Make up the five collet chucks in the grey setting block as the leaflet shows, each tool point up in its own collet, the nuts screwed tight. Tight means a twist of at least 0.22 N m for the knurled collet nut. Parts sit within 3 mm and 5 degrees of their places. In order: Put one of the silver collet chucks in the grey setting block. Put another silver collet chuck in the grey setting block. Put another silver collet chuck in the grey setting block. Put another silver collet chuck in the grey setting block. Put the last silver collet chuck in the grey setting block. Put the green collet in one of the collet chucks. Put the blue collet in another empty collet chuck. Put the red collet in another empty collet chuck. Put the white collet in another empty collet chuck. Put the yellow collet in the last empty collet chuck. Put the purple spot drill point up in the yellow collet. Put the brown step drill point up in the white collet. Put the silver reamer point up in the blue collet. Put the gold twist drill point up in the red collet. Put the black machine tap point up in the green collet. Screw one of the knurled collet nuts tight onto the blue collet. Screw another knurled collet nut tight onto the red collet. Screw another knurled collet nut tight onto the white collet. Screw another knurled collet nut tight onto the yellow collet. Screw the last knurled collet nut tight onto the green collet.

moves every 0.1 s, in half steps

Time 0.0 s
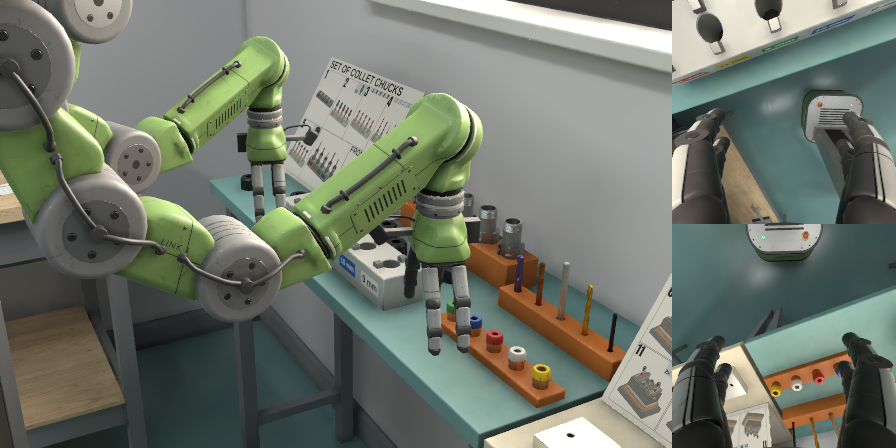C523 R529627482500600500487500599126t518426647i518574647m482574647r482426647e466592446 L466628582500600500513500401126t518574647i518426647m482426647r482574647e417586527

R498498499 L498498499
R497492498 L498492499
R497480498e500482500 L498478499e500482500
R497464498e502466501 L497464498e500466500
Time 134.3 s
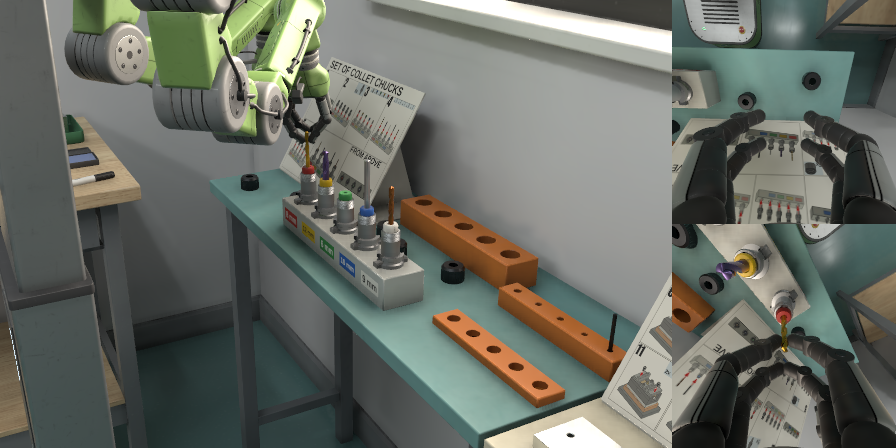C523 R483609633503597526401500512004t518491647i518511647m482505646r482493646e463576546 L462612679501600500455500589042t518529646i518471647m482471646r482529646e423572616

Rt500499500i500501500m500501500r500499500
Rt500498500i500502500m500502500r500498500
Rt500498500i500502500m500502500r500498500
Rt500495500i500505500m500507500r500494500
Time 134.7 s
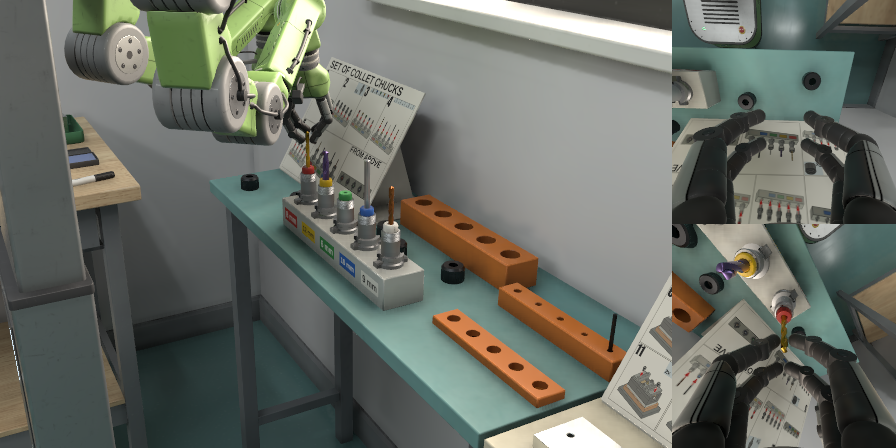C523 R483609633503597526401500512009t518488647i518514647m482508646r482491646e463576546 L462612679501600500455500589042t518529646i518471647m482471646r482529646e423572616

Rt500495500m500508500r500494500
Ri500502499r500495500
hold
R498496496i500499500
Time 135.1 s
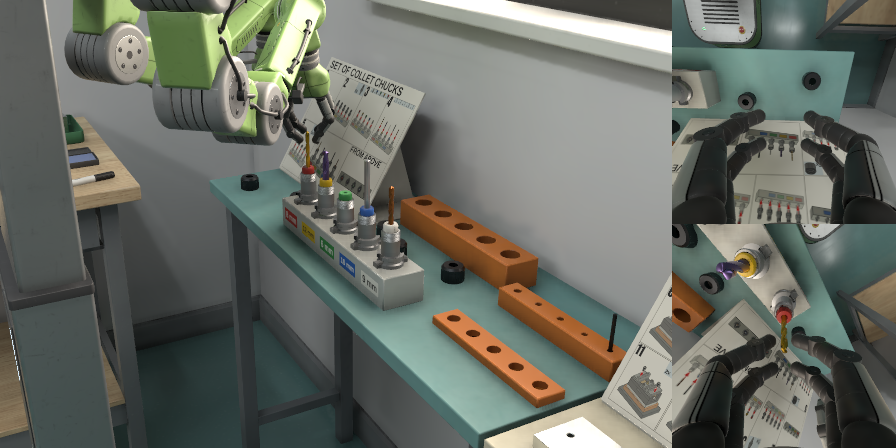C523 R483609633503597526401500512016t518484647i518516646m482515646r482485646e463576546 L462612679501600500455500589042t518529646i518471647m482471646r482529646e423572616

R498482496r500499500
R500462497m500501500
R505436494
R514422483
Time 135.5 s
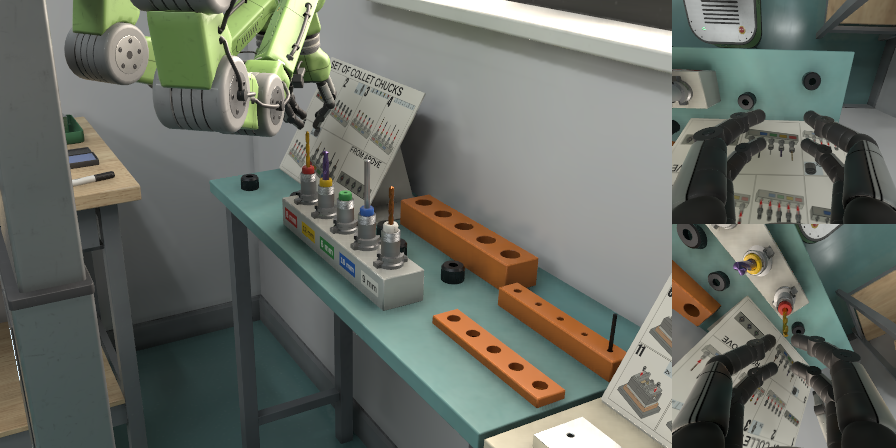C523 R484599632504596526401500512016t518484647i518516647m482516646r482484646e463572548 L462612679501600500455500589042t518529646i518471647m482471646r482529646e423572616

R537440460497496500500
R561472439497494500500
R579502422497492500500e527500453 Le502502501
R588518414497492500500
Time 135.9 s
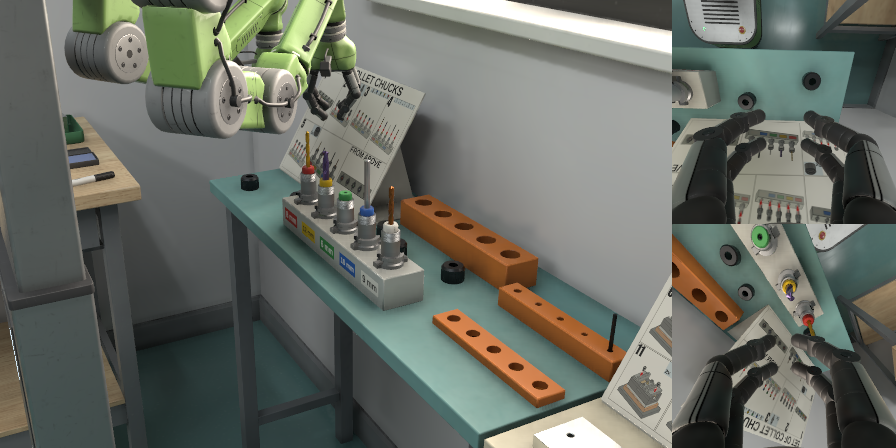C523 R498595619502597525400500508016t518484647i518516647m482516646r482484646e468570542 L462612679501600500455501589042t518529646i518471647m482471646r482529646e423573616

R590526413497492500500
R588528411497492500500
R588526411497492500500
R588526414498492499500
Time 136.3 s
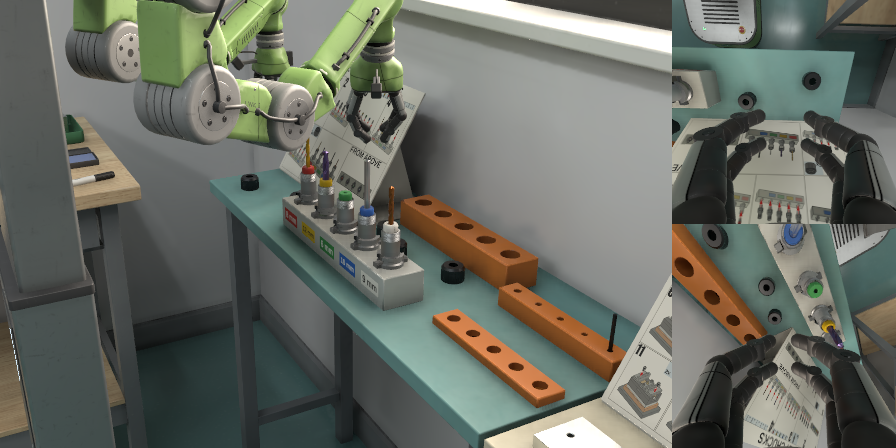C523 R517601601500597524400499502016t518484647i518516647m482516646r482484646e473572531 L462612679501600500455500589042t518529646i518471647m482471646r482529646e423573616

R588526414497492498500
R590526413496492499500
R591526411496494499500
R588526411498494499500
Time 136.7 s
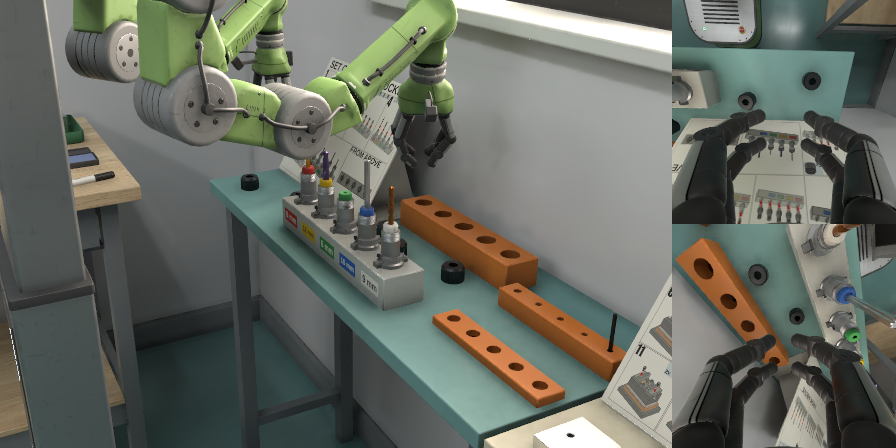C523 R536606583499597523400500496016t518484647i518516647m482516646r482484646e480573524 L462612679501600500455500589042t518529646i518471647m482471646r482529646e423573616

R582526409498492499500
R579524404497492498500
R574524400497492498500
R569524397498492499500
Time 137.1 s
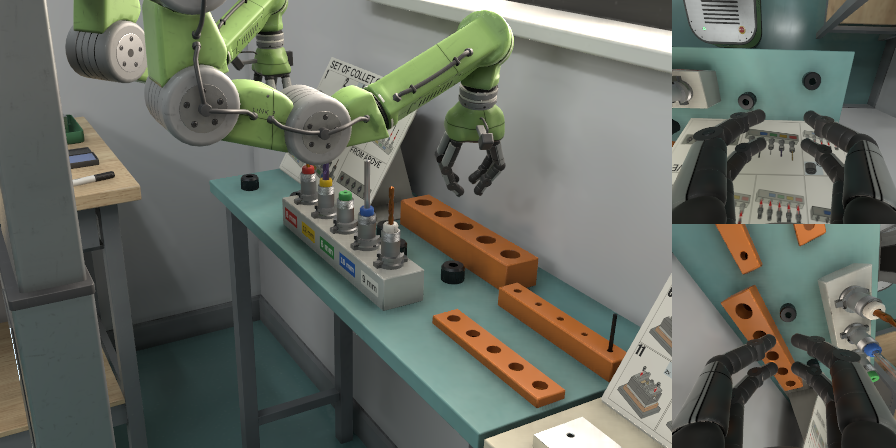C523 R553612562497598522401500490016t518484647i518516647m482516646r482484646e487572518 L462612679501600500455500589042t518529646i518471647m482471646r482529646e423573616

R566524394498492499500
R563526394497494498500
R563526394497494498500
R563526394497492498500
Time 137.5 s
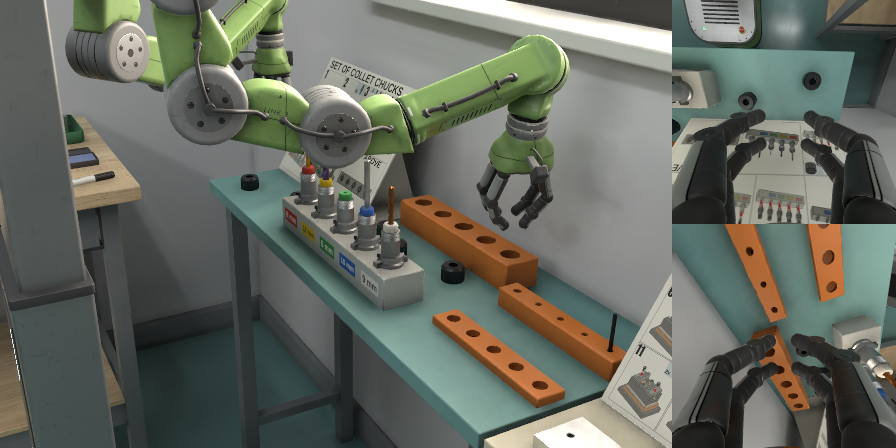C523 R567618540497598520401500484016t518484647i518516647m482516646r482484646e494571511 L462612679501600500455500589042t518529646i518471647m482471646r482529646e423573616

R563524394497492498500
R563524394497492498500
R563524394497492498500
R563524394497492498500
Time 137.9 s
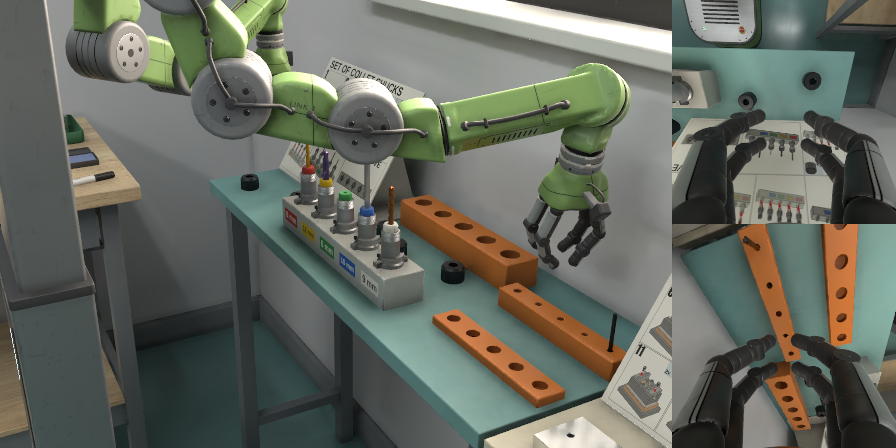C523 R581624517495598519403500478016t518484647i518516647m482516646r482484646e505567503 L462612679501600500455500589042t518529646i518471647m482471646r482529646e423573616

R561522400497494498500
R555520408497494498500
R541514433
R525506459497498498500
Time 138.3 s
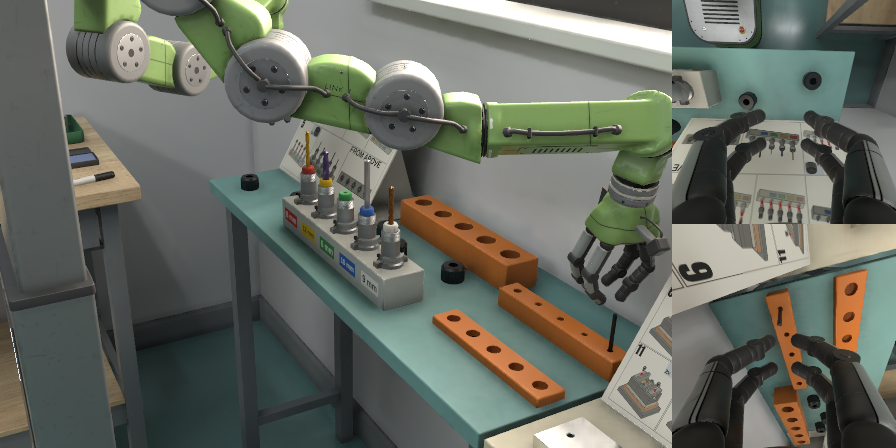C523 R592628500495598518403499474016t518484647i518516647m482516646r482484646e517559495 L463612679501600500455500589042t518529646i518471647m482471646r482529646e423573616

R509502482
R501498496
hold
hold
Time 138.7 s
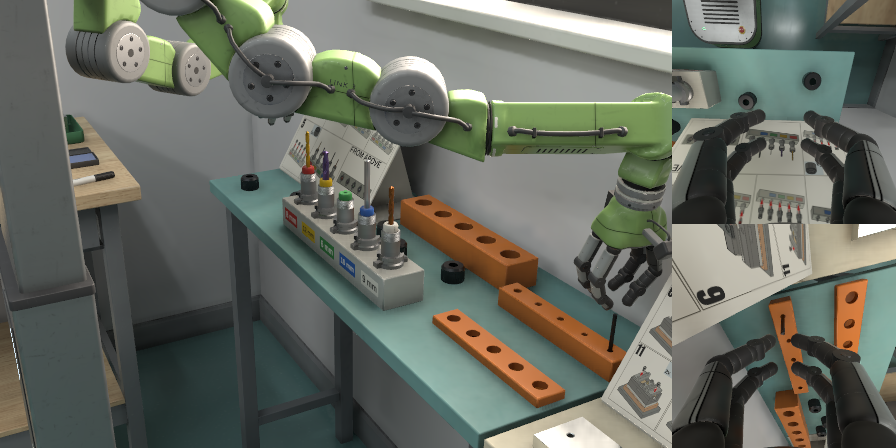C523 R593628499495598517404500474016t518484647i518516647m482516646r482484646e519558494 L462612679501600500455500589042t518529646i518471647m482471646r482529646e423573616

hold
hold
R498498503
hold
